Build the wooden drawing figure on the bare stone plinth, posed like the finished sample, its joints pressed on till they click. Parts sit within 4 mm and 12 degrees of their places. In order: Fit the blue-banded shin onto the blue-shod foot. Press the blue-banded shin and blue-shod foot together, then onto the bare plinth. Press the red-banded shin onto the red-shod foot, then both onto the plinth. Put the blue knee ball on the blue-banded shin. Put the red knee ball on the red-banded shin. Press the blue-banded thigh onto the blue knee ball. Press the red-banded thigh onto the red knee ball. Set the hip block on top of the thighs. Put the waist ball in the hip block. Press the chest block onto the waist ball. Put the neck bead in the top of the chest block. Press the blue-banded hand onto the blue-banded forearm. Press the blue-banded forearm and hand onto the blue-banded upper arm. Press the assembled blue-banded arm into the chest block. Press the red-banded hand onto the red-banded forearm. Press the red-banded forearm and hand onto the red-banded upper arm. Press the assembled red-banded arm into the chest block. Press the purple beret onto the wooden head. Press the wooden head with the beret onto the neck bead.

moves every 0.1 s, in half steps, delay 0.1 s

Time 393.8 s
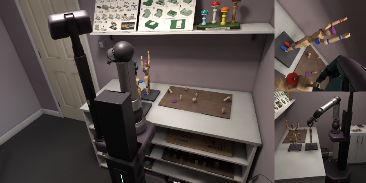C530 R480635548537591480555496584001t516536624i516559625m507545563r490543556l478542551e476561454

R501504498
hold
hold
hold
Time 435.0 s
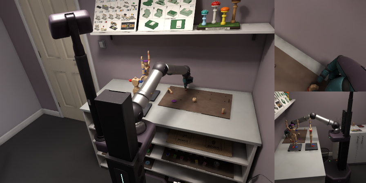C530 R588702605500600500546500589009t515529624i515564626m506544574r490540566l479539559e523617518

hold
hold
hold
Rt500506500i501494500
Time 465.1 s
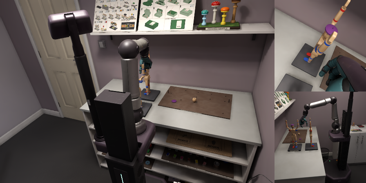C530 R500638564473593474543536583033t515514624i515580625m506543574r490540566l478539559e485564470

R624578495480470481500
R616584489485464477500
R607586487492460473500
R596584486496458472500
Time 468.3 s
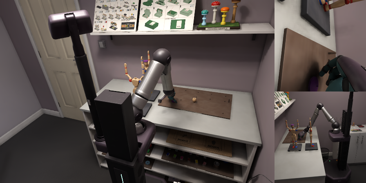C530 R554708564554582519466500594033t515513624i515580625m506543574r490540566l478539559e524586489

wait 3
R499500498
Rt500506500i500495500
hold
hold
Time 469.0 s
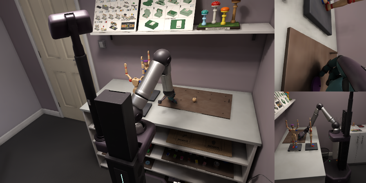C530 R554708563554582519466500594030t514515624i515578625m506543574r490540566l478539559e524586489

Rt501504500i500496500
Rt501504500i500496500
Ri500496500
R500498500t501504500i500496500
Rt501504500i500496500
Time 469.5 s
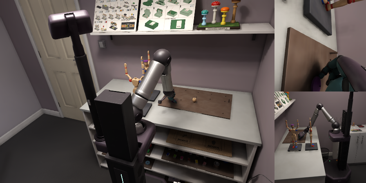C530 R554708563554582519466500594022t514521624i515573625m506543574r490540566l478539559e524586489

Rt501505500i500496500
Rt501503500i501497500
Rt501506499i501495499m500500497r500500497l501500498
Rt501503499i501496499
R499500498t500505499i500495499m500500497r500500497l501500497
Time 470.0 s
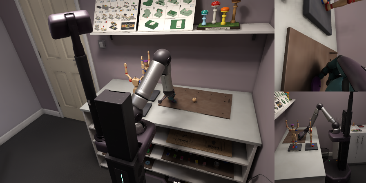C530 R554708564554582519466500594021t515522624i515572625m506543572r490540564l479539558e524586489

Rm500500497r500501498
Rr500501498l500501498
hold
hold
hold
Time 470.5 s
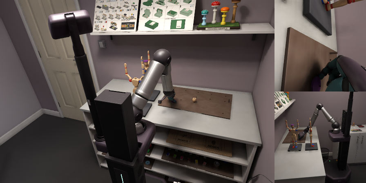C530 R553708564554582519466500594021t514522624i515572625m506543569r490541561l479540555e524586489

hold
R498498499
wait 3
R499488498
R502476499500498500500
R513462502498498501500
R532452503496496501500
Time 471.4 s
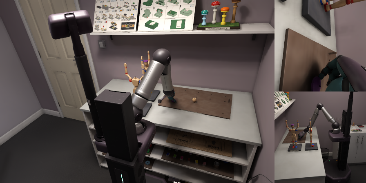C530 R554705564554582519466501594021t514522624i515572625m506543569r490541561l479540555e524585487

R560452499494492502500
R587458491493488504500
R604464478492484502500
R615466466496482501500
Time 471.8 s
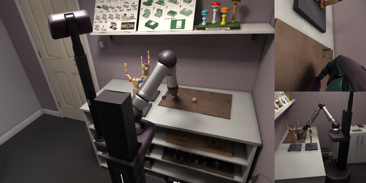C530 R565700563551584519459504591021t514522624i515572625m506543569r490541561l479540555e536588473

R621464456499478498500
R624462447504474499500t501506499i501494499m500501499r499501499
R622462446506470498500t501507499i501493499m500501498l500500499
R607468452508466500500t501508499r500501498l500500498
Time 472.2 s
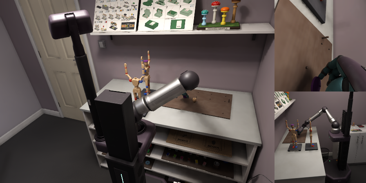C530 R583695557548584526448504585021t514522624i515571625m506544567r490542560l479541555e556613444

R584480467510468499500i501493499m500500498r500501498
R556496484510474499500m500500498r500501498
R534506496508482500500t501507499l500501499
R515508502t501504499i501495499
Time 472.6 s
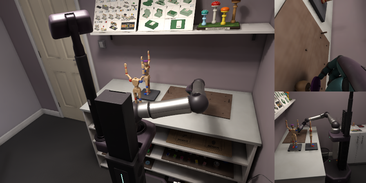C530 R592694555545582535437500578020t514522624i515572625m506544565r490543558l478541553e561633435

R505504503502496499500m500500501r500499501l500500501
Rm500500502
Rt500506499r500499502
Ri500496500
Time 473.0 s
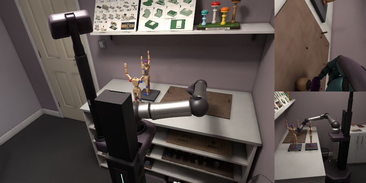C530 R593695555544582537436500577021t515521624i515571625m506544567r490541560l478541554e562635435

hold
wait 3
R496496501
hold
hold
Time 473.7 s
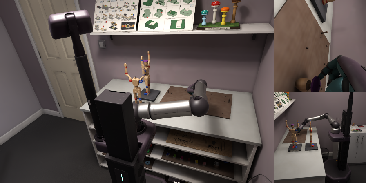C530 R593695555544582537436500577021t515522624i515572626m506544567r490541560l478541554e562635435

hold
hold
R498504494
R499510490501500502500
R500514492
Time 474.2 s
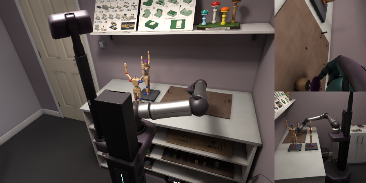C530 R593695555544582537436500577021t515522624i515572626m506544567r490541560l478541554e562635435

R501514496
R500512500
R498510501
hold
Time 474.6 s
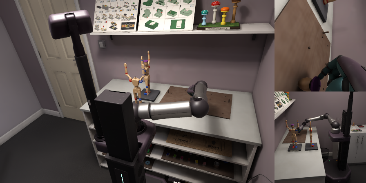C530 R593697555543582537436499577021t514522624i515572626m506544567r490541560l478541554e562637435

hold
hold
hold
R498500499498500501500
Rt500503499i500496499m500500501
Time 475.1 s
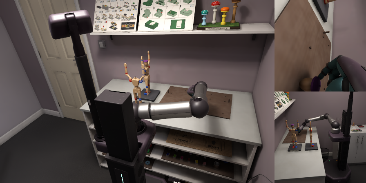C530 R593698555543582537436499577021t514522624i515572626m506544567r490541560l478541554e562637435

R498500499496500501500t500501500i500499500m500500501
R498500499498500501500t500499500i500501500m500500499
Rt500497500i500504500m500500499
Rt500495500i500505500
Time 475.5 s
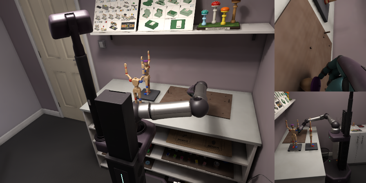C530 R593698555543583536436500577024t514520624i515575626m506544567r490541560l478541554e562636435

Rt500494500i500506500m500499503r500500502l500499502
Ri500504500m500499505r500498503l501499504
Ri500502500m500500506r500499504
Rt501499500r500499503l501499503
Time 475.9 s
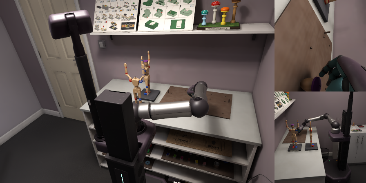C530 R593698555543583536436500577031t514515624i515579626m506543572r490540563l479540557e562636435

Rt501500500r500500502l500500502
Rm500500501r500500502l500500501
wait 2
R498488501
R496478501t500505500i500495500
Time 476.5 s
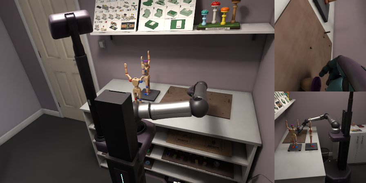C530 R593698555543583536436500577031t515515624i515579626m506544574r490540566l479539559e562636435

R496474501
R496476501i500494500
R498484499t500504500i500494500
Rt500504500i500494500
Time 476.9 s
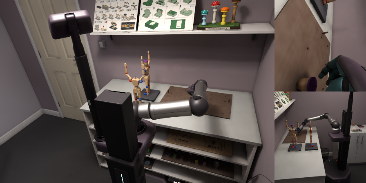C530 R593695555543583536436500577023t515520624i515573626m507544574r490540566l479539559e562634435

R498500499i500494500
R498506499t500504500i500494500
R499512498t500504500i500494500
R499516498t500504500i501493500
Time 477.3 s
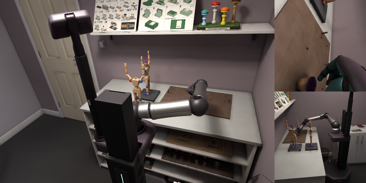C530 R593696555543583536436500577014t515525624i515564626m507544574r490540566l479539559e562635435

R499518498t500504500i501493500
R499518498t500504500
R501522496t500505500i500498499
R501524496t500506500
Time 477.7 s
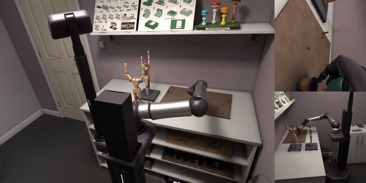C530 R593697555543583537436499577011t514528625i515564626m507544574r490540566l479539559e562636435

Rt501506500
Rt502506500
Rt502506500i501496499
Rt503508499
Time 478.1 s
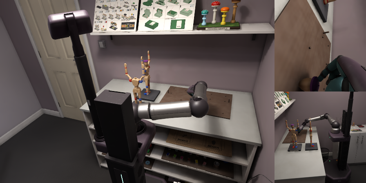C530 R593697555543582537436499577010t512530625i515567626m507544574r490540566l479539559e562636435

Rt503509499i501496499
Rt503509499
Ri501496499
R498510501t503509499
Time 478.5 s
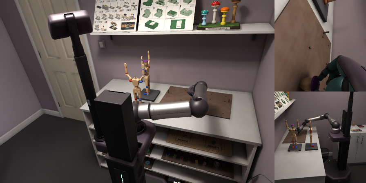C530 R593697554543582537436499577009t512532625i514569626m507544574r490540566l479539559e562636435

R498502501t504506499i501494499
R496496501t504506498i501492498m500500499r500500498l500500499
R497492503t504506498i501492499m500500498
R497492503t503505499m500500499
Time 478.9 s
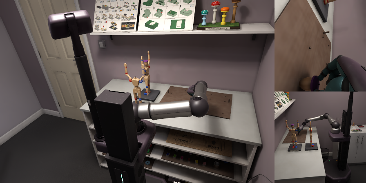C530 R593697554543583536436500577007t513533625i515568626m507544573r490540565l478539558e562635435

R496492501t503497499i501498499r500500501l501500501
R496490499t501481500i500513500m500500502
R495484497t501479499i500516499
R495476497i500513500
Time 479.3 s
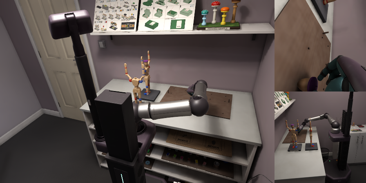C530 R593695555543583536436500577029t515517625i515578625m507544574r490540566l479539559e562634435

R495470497500502500500t500494500i500504500
R496478499501500498500t500499500
R498486501i500499500
R499494502503498497500
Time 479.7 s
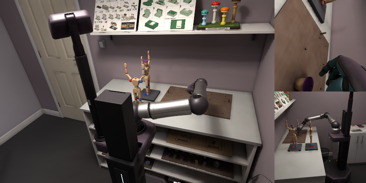C530 R593693555543583536436500577033t515514624i515580626m507544574r490540566l479539559e561632435

hold
hold
hold
R498500499
hold
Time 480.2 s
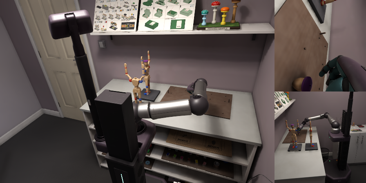C530 R593692555544582537436500576033t515514624i515580625m507544574r490540566l479539559e562633435

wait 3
R497500497
hold
hold
R498498499
hold
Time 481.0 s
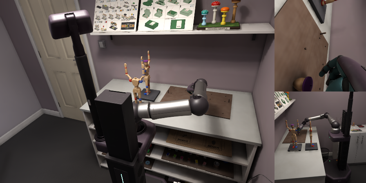C530 R593693555544582537436500576033t515514624i515580625m507544574r490540566l479539559e561633435

hold
R498508499
R498520499
R499532498e504522501
R500538500499502498500e505526503
R500540500e505526503
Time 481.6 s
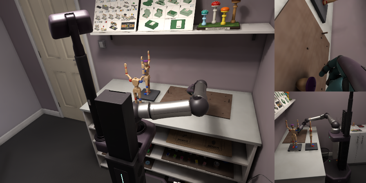C530 R593697555544582537436500577033t515514624i515580625m507544574r490540566l479539559e562635435

R498540499e503520503
R498534499e503518503
R498528499
hold
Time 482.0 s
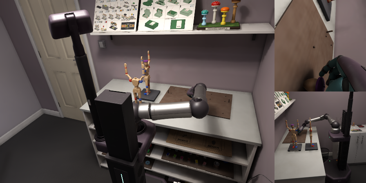C530 R593702555545582536436500577033t515514624i515580625m507544574r490540566l479539559e562638435

hold
hold
Rt500505500i500495500
hold
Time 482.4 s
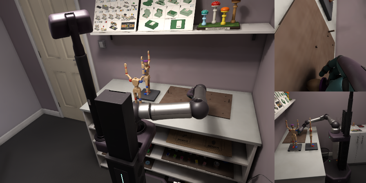C530 R593703555545582536436500577031t515515624i515579625m507544574r490540566l479539559e563639435

Ri500495500
Rt500504500i500495500
Rt500504500i500495500
Ri500495500
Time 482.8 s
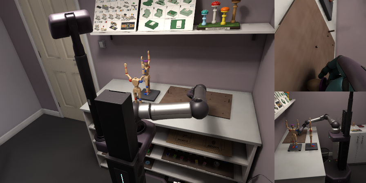C530 R593704555545582536436500577021t515521624i515571625m507544574r490540566l479539559e563639435

Rt500504500i500495500
Rt500504500i500495500
Rt500504500i500495500
Rt500504500i500499500
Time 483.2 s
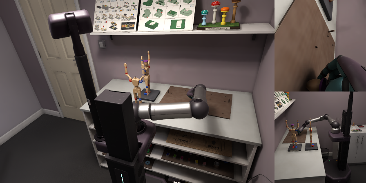C530 R593703555545582536436500577016t515524624i515567626m507544574r490540566l479539559e563639435

Ri500496499
Rt501509498i502489497m500500498r500501498l500500498
Rt501515496i502483495m500500497r500500497
Rt501516495i502482494m500500497l500500497
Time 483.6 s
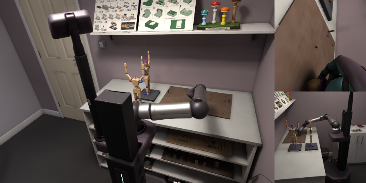C530 R593704555545582536436500577014t515526624i515566625m507544572r490540564l479539558e563639435

Rt501517495i502482494m500500497r500500497
Rm500500497r500500497l501501498
Ri503482495m500500497r500500497l501501498
Rm500500497r500500497l500501498
hold
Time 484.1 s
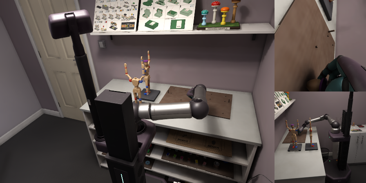C530 R593704555545582536436500577014t515526624i515566625m507544568r490540560l479540554e563639435

Rm500500497r500501497l500500498
hold
Rm500500497l500501498
R498488499
R498476499m500501498r499501499l500501499
R489454497500498500500
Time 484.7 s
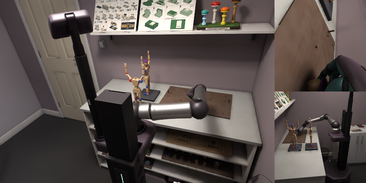C530 R593703555545582536436500577014t515526624i515566626m507544564r490541557l478541552e562639435

R475436493501496502500
R453416489501490502500r500502499
R432402487501486502500
R414394485502482501500
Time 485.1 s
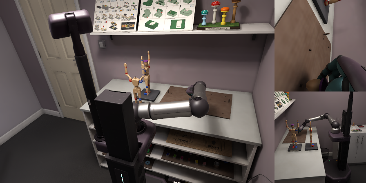C530 R590694554543582538434500575014t515526624i515566626m507545563r490543556l478542551e561632432

R402392487502480501500e477448465
R397392489503480503500e478454467
R393392490503478503500e478456473
R391392492501478504500e479456479
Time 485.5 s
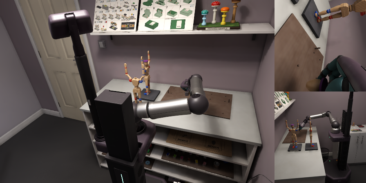C530 R573676552537582544426498568014t515526624i515566626m507545563r490543556l478542551e558624427

R390394493501476502500
R391394497501476502500
R391396497501476502500
R389396499501476502500
